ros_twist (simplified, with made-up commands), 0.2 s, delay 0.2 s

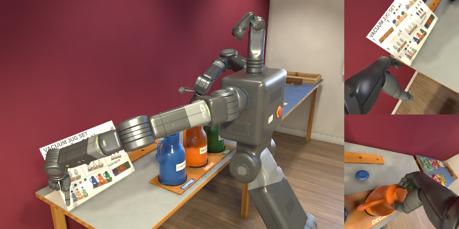R 364 -166 285, 0 -1 -100, 71 -71 0, 53, tips 15 13 124, 24 80 125, 6 81 126, -10 40 66, -22 39 59. L 486 572 164, 0 0 -100, -86 51 0, 92, tips 15 6 125, 23 -101 125, 6 -100 125, -10 -41 66, -21 -39 59. Base. Camera -410 1107 811, 56 -76 -33, -81 -58 -2

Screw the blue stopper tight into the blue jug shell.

right_twist: {linear: {x: 0.098, y: 0.034, z: 0.132}, angular: {x: -0.01, y: 0.00, z: 0.49}}
right_gripper: {position: 0.062}
right_thumb: {thumb_x: 0.000, thumb_y: 0.000, thumb_z: 0.000}
right_index: {index_x: 0.000, index_y: 0.000, index_z: 0.000}
right_middle: {middle_x: 0.000, middle_y: 0.000, middle_z: 0.000}
right_ring: {ring_x: 0.000, ring_y: 0.000, ring_z: 0.000}
right_little: {little_x: 0.000, little_y: 0.000, little_z: 0.000}
left_twist: {linear: {x: 0.000, y: 0.000, z: 0.000}, angular: {x: 0.00, y: 0.00, z: 0.00}}
left_gripper: {position: 0.092}
left_thumb: {thumb_x: 0.000, thumb_y: 0.000, thumb_z: 0.000}
left_index: {index_x: 0.000, index_y: 0.000, index_z: 0.000}
left_middle: {middle_x: 0.000, middle_y: 0.000, middle_z: 0.000}
left_ring: {ring_x: 0.000, ring_y: 0.000, ring_z: 0.000}
left_little: {little_x: 0.000, little_y: 0.000, little_z: 0.000}
cmd_vel: {linear: {x: 0.000, y: 0.000}, angular: {z: 0.00}}
